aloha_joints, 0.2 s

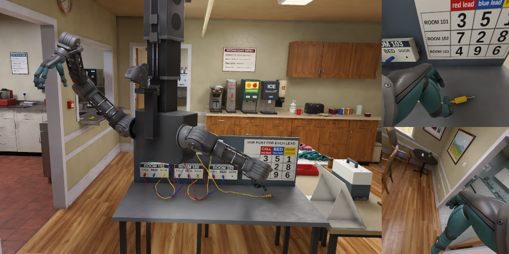R joints 152 44 -101 81 -73 98 -143, 470 -253 739, 0 0 -100, 100 0 0, 96, tips 15 -12 123, 21 106 124, 4 106 125, -13 107 122. L joints -36 62 -120 87 -59 -25 33, -540 408 59, -39 31 -87, 62 78 1, 15, tips 17 -26 106, 17 -68 108, 7 -44 74, -10 -40 66. Torso joints 412. Base. Camera 1198 952 812, -82 -53 -19, -55 84 3
[-0.631, 1.078, -2.097, 1.521, -1.031, -0.433, 0.579, 0.16, 0.017, -0.026, 0.106, 0.017, -0.068, 0.108, 0.007, -0.044, 0.074, -0.010, -0.040, 0.066, 2.648, 0.764, -1.771, 1.414, -1.282, 1.719, -2.501, 1.00, 0.015, -0.012, 0.123, 0.021, 0.106, 0.124, 0.004, 0.106, 0.125, -0.013, 0.107, 0.122, 0.412, 0.000, 0.000, 0.000]

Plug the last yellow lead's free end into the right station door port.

[-0.581, 1.016, -2.158, 1.475, -0.866, -0.454, 0.428, 0.16, 0.017, -0.025, 0.106, 0.017, -0.067, 0.108, 0.007, -0.043, 0.073, -0.010, -0.040, 0.066, 2.648, 0.763, -1.771, 1.413, -1.281, 1.719, -2.500, 1.00, 0.015, -0.012, 0.123, 0.021, 0.106, 0.124, 0.004, 0.106, 0.125, -0.013, 0.107, 0.122, 0.412, 0.000, 0.000, 0.000]
